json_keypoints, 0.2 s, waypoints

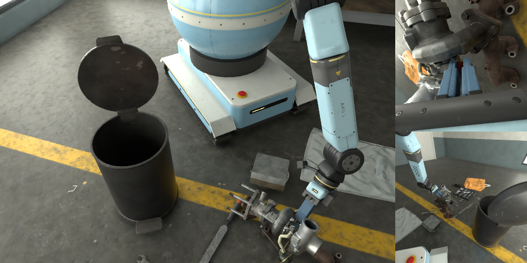R 828 -228 184, 16 -57 -81, -22 78 -59, 11. Camera 1125 -670 1038, -65 26 -72, 42 90 -5
{"arm": {"points": [808.8, -159.4, 281.1, 831.1, -239.5, 193.2, 824.4, -215.6, 175.1]}}

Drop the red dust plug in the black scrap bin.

{"arm": {"points": [809.2, -160.4, 280.6, 830.9, -238.9, 191.5, 825.0, -218.0, 175.7]}}
